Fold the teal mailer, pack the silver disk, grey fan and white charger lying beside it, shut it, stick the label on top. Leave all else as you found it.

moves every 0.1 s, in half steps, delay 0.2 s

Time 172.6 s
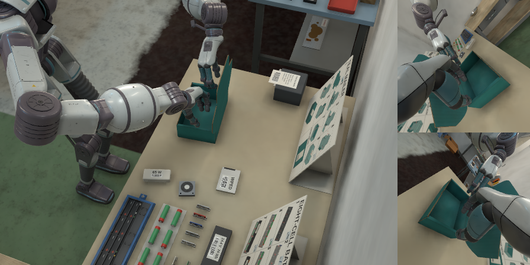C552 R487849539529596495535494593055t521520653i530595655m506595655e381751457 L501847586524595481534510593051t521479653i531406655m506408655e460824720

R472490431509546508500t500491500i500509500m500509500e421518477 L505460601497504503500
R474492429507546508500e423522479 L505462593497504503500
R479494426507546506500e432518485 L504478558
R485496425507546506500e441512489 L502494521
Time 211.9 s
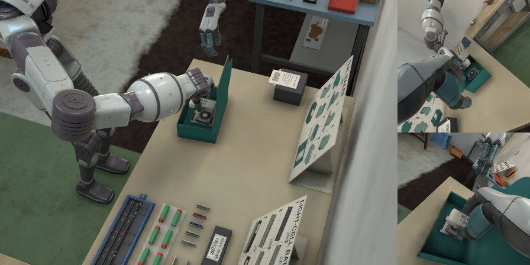C552 R490857562499600500533500594039t522528653i529587655m506587654e402761467 L502835615520595477536514592056t521481654i529404655m506404655e450811744

R500534498
R501516496
R498516500
hold
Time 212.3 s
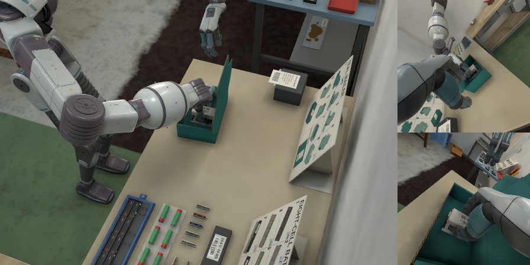C552 R491869563500600500533500594039t522528653i529587655m506587654e406769470 L503835615521595477537514592056t521481654i529404655m506404655e450811744

R500502500
hold
hold
hold
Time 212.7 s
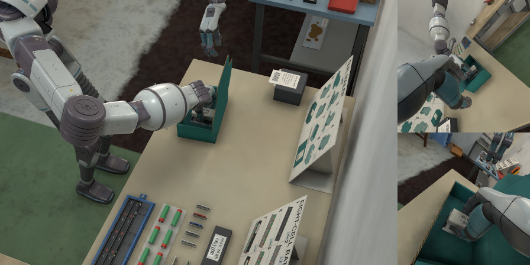C552 R491871563500600500533500594039t522528653i529587655m506587654e406771471 L503835615520595477537514592056t521481654i529404655m506404655e450811744

hold
R500504500t501519496i500487497m500494499
Rt500499500i500499500m500499500
R500504500i500501500m500501500
hold
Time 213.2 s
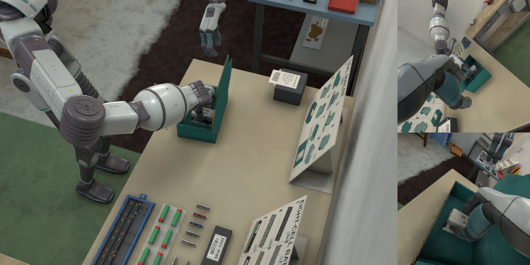C552 R491871563500600500533500594039t521527653i529587655m506588654e406771471 L502835615520595477537514592056t521481654i529404655m506404655e450811744

Rt500501500i500501500m500501500
Rt501500500i500501500m500501500
Rt500496500i500505500m500505500
R500498500t500492500i500509500m500509500
R500486500t500493500i500507500m500507500
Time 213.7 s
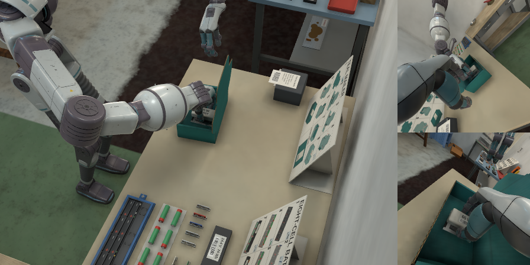C552 R491871563500600500533500594044t521525653i530589655m506589654e406771471 L502835615520595477537514592056t521481654i529404655m506404655e450811744

R500468498t500497500i500503500m500502500 L503498497
R495440493t500501500e488462489 L512488480
R490416488500498500500e479450483 L520478465500502500500
R485402483503488497500e468460477 L520474461500512500500
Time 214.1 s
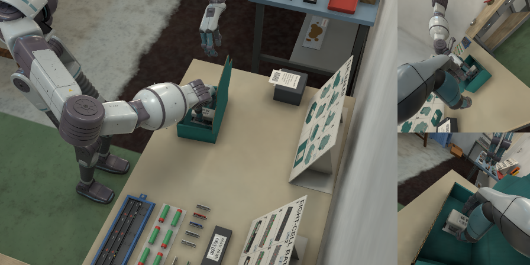C552 R491868563500600500533500594058t521518653i530597655m506597654e406770470 L503835615520595477537514592056t521481654i529404655m506404655e451811744

R479406475506476493500e459480473 L518478465500522500500
R476416460506464491500e451498471 L515480468500528498500
R476422442506458489500e447506470 L514478470500528498500
R473438425509456488500e447512472 L514480472500530498500
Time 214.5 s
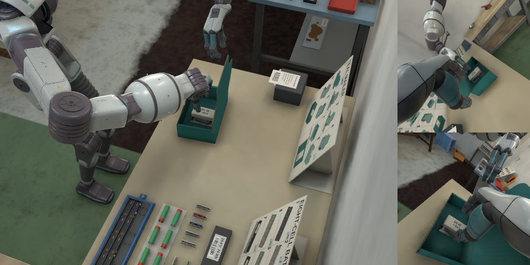C552 R488849559504600502525497597056t521520653i530597655m506596654e399762465 L507830608518595475544515588056t521481654i529404655m506404655e458813734

R474450413511454488500e450514475 L514482472500530500500
R477454407509454488500e457508481 L516476473500530500500
R478458410508456490500e468504487 L516482473500530498500
R491456410508456490500e485500495 L518484473500530498500
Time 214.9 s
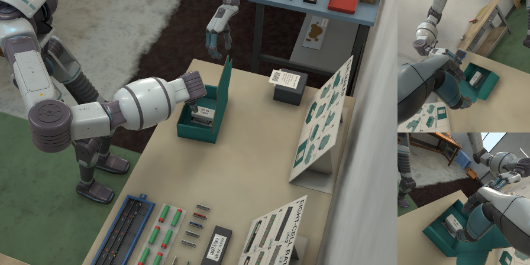C552 R483834545512599511492490599056t521520653i530597655m506596654e387763459 L509826602514595471563514576056t521481654i529404655m506404655e466813723

R507456418506456489500e509498504 L516492473500530498500
R540466447506458489500e547500520 L514506472502530500500
R570478478506464491500e582502538 L514518472502528500500
R582508507501478496500e590508546 L512534474500518498500
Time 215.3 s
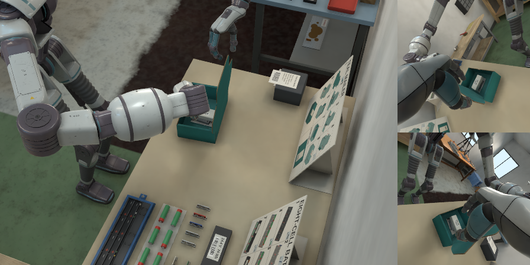C552 R481824526517596522460486591056t521520653i530597655m506596654e382763457 L512822596507594468579514560056t521481654i529404655m506404655e473811710

R575542524498492500500e579518543 L507550477500508498500
R551570531e556530534 L502554480
R527580528e534534524 L500548482
R509558516 L499530487500500500500
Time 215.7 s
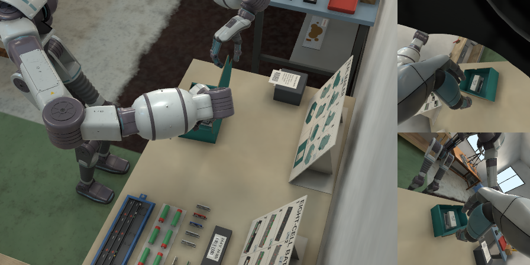C552 R496825526517594528444486582056t521520653i530597655m506596654e399766465 L515830590503595468587514548056t521481654i529404655m506404655e476813701

L497512495
hold
hold
hold
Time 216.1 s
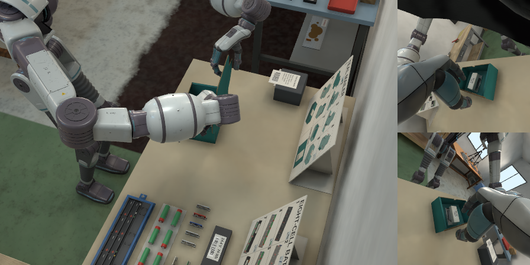C552 R500836529517595528444486582056t521520653i530597655m506596654e403770468 L515836587503595467587514547056t521481654i529404655m506404655e475816698

hold
R495500503505528507500t500504500i500496500m500496500 L496498501502474509500t500496500i500504500m500504500
R487498505507556516500t500505500i500495500m500495500e444502466 L491496504503448517500t500494500i500505500m500505500
R478496506504564517500t500505500i500495500m500495500e435494462 L482496506502440519500i500505500m500505500
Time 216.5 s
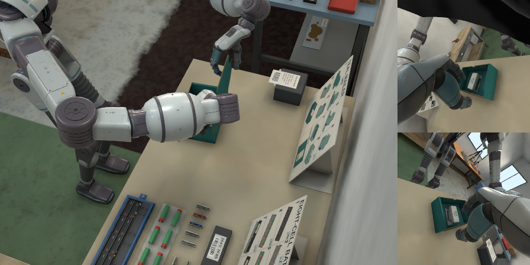C552 R499836530517595527444486582056t521520653i530597655m506596654e403770468 L514836587503595467587514547056t521481654i529404655m506404655e475816699

R478492508503560515500t500499500i500494500m500495500e436486464 L479494504505442515500t500495500i500505500m500505500
R481498512501558515500i500494500m500495500e439484469 L478498499507442514500t500500499i500505500m500501500
R485502515499558514500i500494500m500495500e443480471 L479502493508440512500i500505500
R488502518498558512500i500494500m500494500e454470478 L480502488508442510500t502501500i500505500
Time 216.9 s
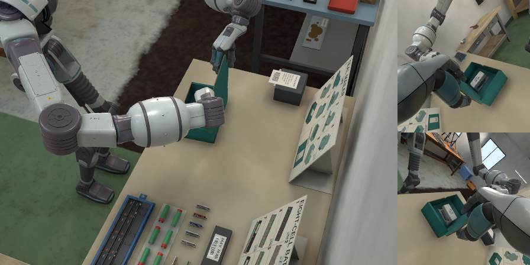C552 R496836531516596522485480597047t520523653i530590655m506591655e391769461 L511836588503596473560520578046t520476654i529410655m506408655e470819709

R487504522496554511500i500494500m500494500 L479504485509448508500i500505500
R488502526494538507500i500494500m500494500 L477502481510462502500i500505500
R490504529491524504500i500494500m500494500 L478504479510476500500i500505500
R496504528487516503500i500494500m500495500 L483504476513484499500i500505500
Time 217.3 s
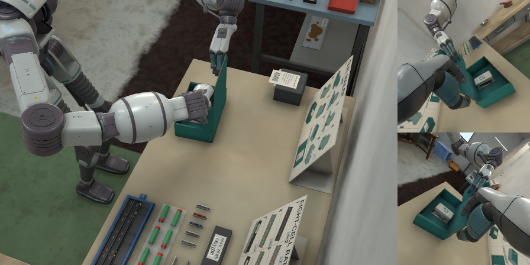C552 R493836535514598513527484595043t519520653i530582655m506585655e382763457 L507836586506598482522517596044t518478653i529416655m506410654e466818717

R499502526485512505500i500494500m500494500 L489504477515486497500i500506500
R500502518487512503500i500494500m500494500e520458510 L494502482513488497500i500506500
R500502510491512502500i500494500m500494500 L496502489509488498500i500506500
R499500506496508501500i500493500m500494500 L497502495504492499500i500506500
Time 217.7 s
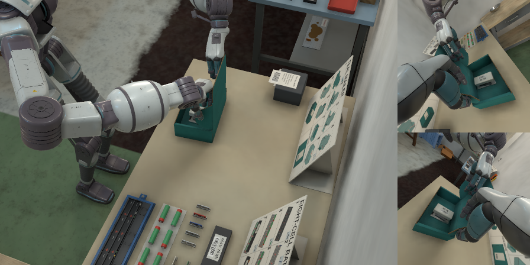C552 R492837540511599502540493591037t520519653i529575655m506577655e384756458 L504837583509599492508507599042t519479653i529423655m506410655e468817713

R498500502498506502500i500493500m500494500 L496502499502494500500i500506500
R498500500500504500500m500494500 L500500500502494500500i500506500
R498500500500504500500t502507500i500497499m500499499 L500500500500494500500t502495500i500502500m500501500
Rt503520498i500491496m500497498 L500500502t503482497i500508496m500506498
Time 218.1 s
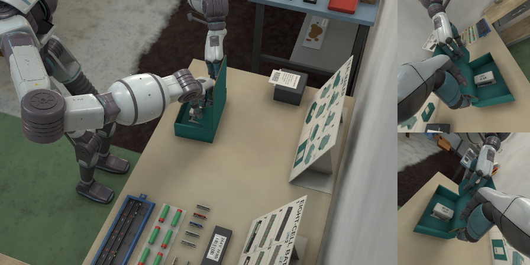C552 R492837541510599497546498589028t520519653i529567655m506570655e386751459 L503837582510599497503503600038t519479654i529430655m506410655e469817712

R498500500t504533493i499483492m500493496 Lt504468493i500516492m500510497
Rt504539488i499479489m501490494 Lt505462488i499520489m500512496
Rt503528490i500486493m501493496 Lt503473491i499513493m500507498
Rt504528490i500481492m500492498 Lt503475491i498516494m500508499
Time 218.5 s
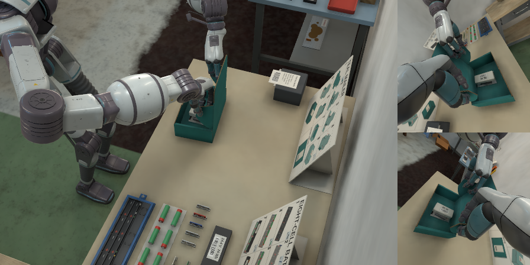C552 R491837540510599497547498588004t522535652i529556651m506564653e385751459 L503837582510599497500503600016t521465652i529441651m506415653e469817712

Rt503528490 L498500498t503474491
Rt503531489i499480490m500492498 Lt503472490i495517493m500506499
R502502500t504534487i499482490m501492498 Lt505470488i498520490m500506499
Rt504535487m501493498 Lt506469488m500506499
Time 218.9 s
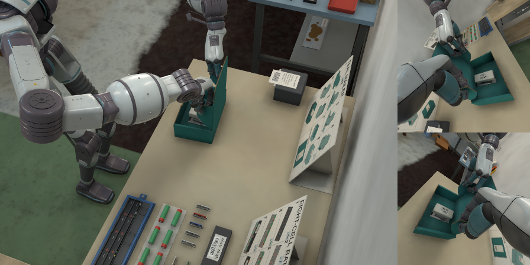C552 R491837540510599497547498588000t522537652i529554652m506558651e385751459 L503837582510599497500503600004t521459651i530444652m506426651e469817712

Lt506468488
hold
hold
R498504502499510496500 L495506493499488496500
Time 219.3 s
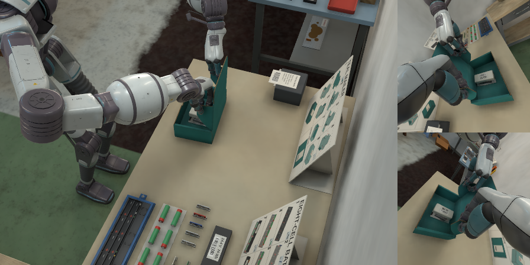C552 R491837540510599497547498588000t522538652i529554652m506557652e385751459 L503837582510599497500503600000t520459652i529444652m506433650e469817712

R495506505498518489500 L488508489498474489500
R488508510497518483500e479472493 L480510490495474485500
R483508511496516479500e480466496 L477512493492478480500t507469487i498521488
R479510512496512479500e473490490 L477514495492480478500
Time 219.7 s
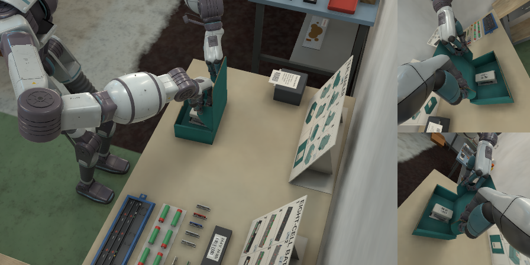C552 R491838541513599495553497585000t522538652i529554652m506556652e384749458 L502838581514599498490504599000t520458652i529444652m506433649e468818713

R475516513495508476500e463538482 L476518499491486476500
R471520512494504472500e450574475 L475522501491494474500
R467524509493500468500e440596475 L473528502490496469500t510469487i498522488m499498501
R467526509493500468500 L473530502490496469500
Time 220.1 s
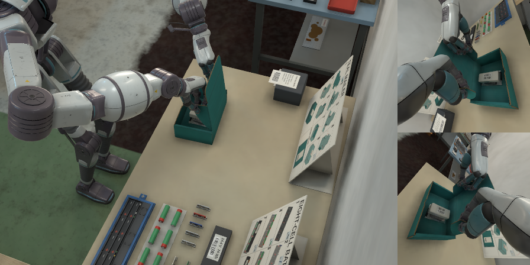C552 R488839543528595489560491580000t522538652i529554652m506556653e378748456 L498839581530595495479512597000t518458651i530444652m507435649e462824717

R469528510491500465500 L472534504490498469500t511469488
R471530510491500465500 L477534503490498469500
R474532509491500465500 L479536504492498470500
R476532507491498467500m501493495 L483538503492498470500t513470488
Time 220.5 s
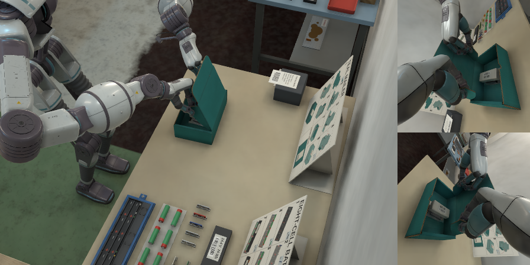C552 R482843544550585483557483580000t522538652i529554652m506556653e366767452 L493844582552585488483524596000t517457651i529444653m507435650e452831724

R478534506491498467500 L484540501490498469500e433546516
R480536506491500465500 L485542501490496469500
R480536506491500465500 L487544501490496469500t514470488i498524487
R482538506491500465500 L488546499490498469500
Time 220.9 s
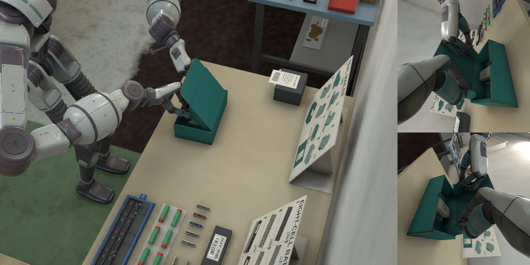C552 R478848545568570478551475582000t522538652i529554652m505556652e355785452 L489849583571569483490534594000t517457651i529443653m507434650e439839729

R487532505494500470500 L492542498491498474500
R491518504497500483500 L497528497
hold
L503510497t515469488m500498501
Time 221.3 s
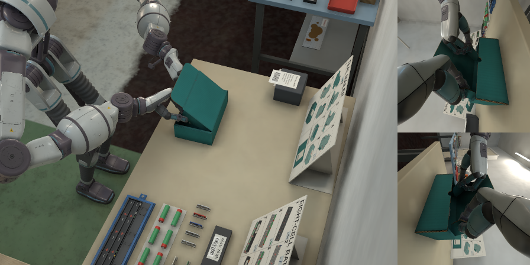C552 R475855546583550475545469584000t522538652i529554652m505556652e345800456 L486856584585549479499541591000t517457651i530444653m507434650e422849732

R502502502
hold
R504500501 L505510495t516469487i498524486 B499500500
R506500499t504534487i498480489m502493496 L509510494 B497500500
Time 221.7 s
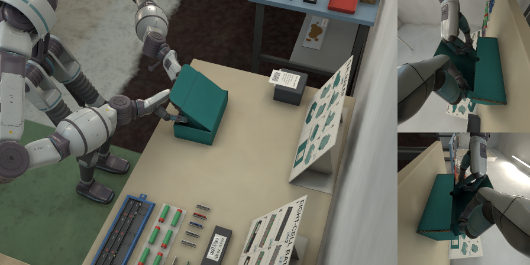C552 R474855546584548474544469584000t522538652i529554652m505556652e344802456 L486856584586547479500542591000t517457652i530444653m507434650e420850732

R511500498 L511510494 B495500500
R513500499e512496501 L514508493 B494500500
R515500497e512496501 L518506492 B493500500
R517500496e512498501 L521506490t517469487i498525486m499499500 B491500500
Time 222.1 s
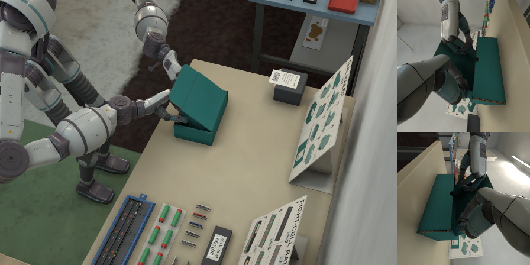C552 R475855546584548474544468584000t522538652i530555652m507556652e344802457 L486857584586547479500542591000t518457652i530443653m507434650e419851732

R520502494500500500500e512500501 L522508490 B490500500
R522500494 L525508489 B489500500
R524500493 L527506489 B487500500
R526500491 L529506488t518469487 B486500500
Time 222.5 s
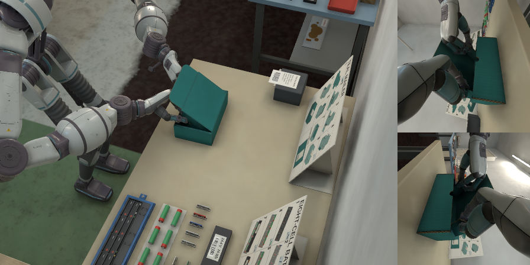C552 R475855546584548474544468584000t522538652i530555652m507556652e343802458 L486857584586547479500542591000t518457652i530443653m507433650e418850731

R526500491 L531506488499498504500 B486500500
R528500492 L532506486 B485500499
R530500492 L534506487 B484500499
R531500490 L534506487t519469487i498526485m499498501 B483500500
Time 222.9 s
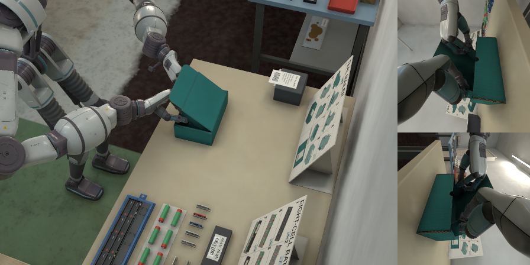C552 R475855546584548474544468584000t522538652i530555652m507556652e340802460 L486857584586547479500541591000t518457652i530443653m507434650e416850731

R531500490 L534506485e526496483 B483500500
R531498490 L534506485 B483500500
R531500490 L534506487 B484500500
R531500490 L534506487t520469486 B484500500
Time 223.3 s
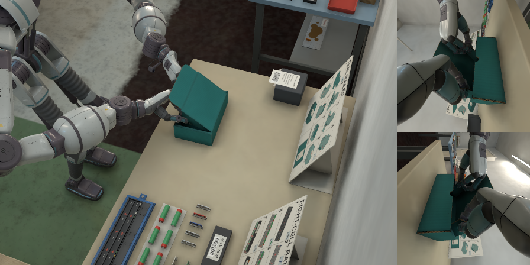C552 R475855546584548474544468584000t522538652i530555652m507556652e337803463 L486857584586546479500541591000t518457652i530443653m507434651e414849730

R531500490e524496503 L534506487 B484500499
R531500490 L534506487 B484500499
R528500492t503533487i498479488m500494496 L532506486 B485500500
R526500491 L530506486 B486500500
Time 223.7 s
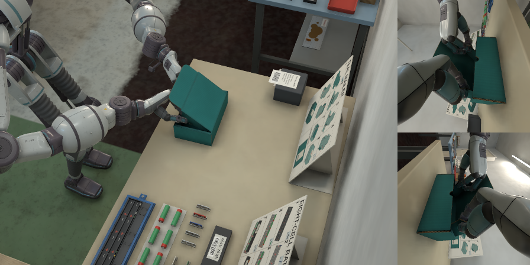C552 R474855546584548474544468584000t522538652i530555652m507556652e334803466 L486857584586546479500541591000t519457652i530443653m507434651e411848730

R526500491 L527508487 B487500500
R524500493 L525508489 B488500500
R522500492 L523506489 B489500500
R520500494 L521506490 B490500500
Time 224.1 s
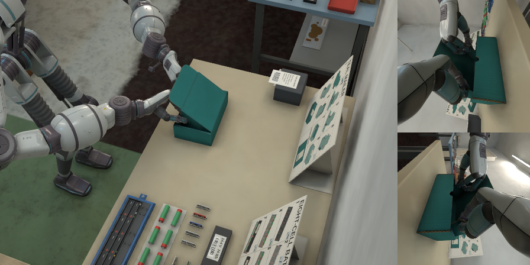C552 R474855546584548474544468584000t522538652i529555652m506556652e332803469 L486857584586546479500541591000t519457652i530443653m507434651e409848729

R517500496 L518506492t520469486i498527484 B491500500
R513500497 L516506493 B493500500
R511500498 L511506494 B494500500
R508500500 L509508494 B496500500
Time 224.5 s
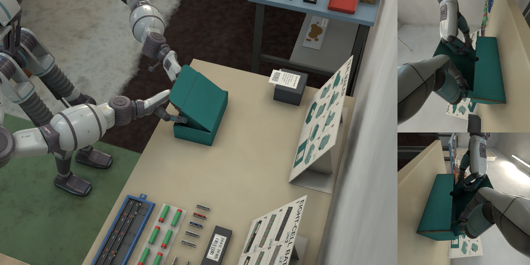C552 R474855546584548474544468584000t522538652i529555652m506556652e330803471 L486857584586547479500541591000t519457652i530443653m507433651e407847728

hold
R502500500
hold
hold
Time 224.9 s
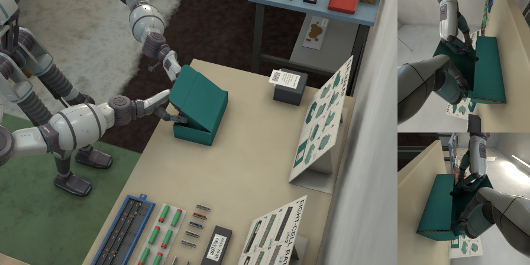C552 R474855546584548474544468584000t522538652i529555652m506556652e329803472 L486857584586546479500541591000t519457652i530444653m507433651e406847728

hold
Rt502522494i499486493m500496498 Lt513480493i499519490
Rt500505499i500497499m500499500 Lt503495499i500505498m500499500
Rt500499500i500501500m500501500 Lt500501500i500499500
hold
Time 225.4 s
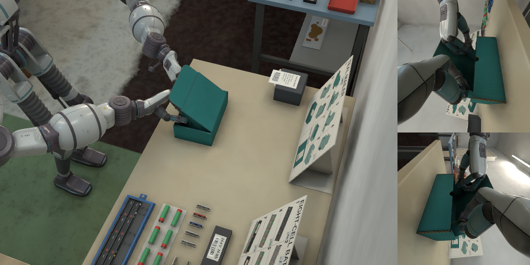C552 R475855546584548474544468584000t522538652i529555652m506556652e329803472 L486857584586546479500541591000t519457652i529443653m506433651e406847728

Rt500501499i500502500m500501499 Lt501500500i500499500m500498500
Rt500502499i501507502m500502500 Lt502500500i500499500
Rt501500499i500506500m500504500 Lt502502499i500496500m500496500
Rt501497500i500515501m500512502 Lt503506500i500487502m500490502
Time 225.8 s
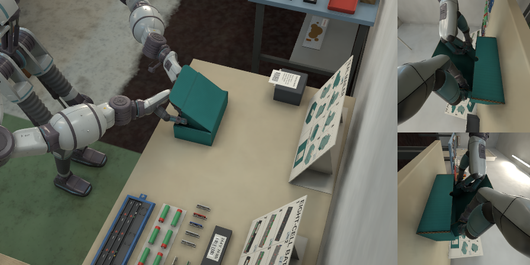C552 R475855546584548474544468584001t522533653i529553651m506557652e329803472 L486858583585548479499542591002t517460652i530442653m507432651e406847727

Rt500493500i500523501m500519502 Lt504510501i500481502m500487503
Rt499492501m500519502 Lt502506501i500482501
Rt499492501i500518502m500517501 Lt501501501i500489500m499495502
Rt500496500 Lm499499501
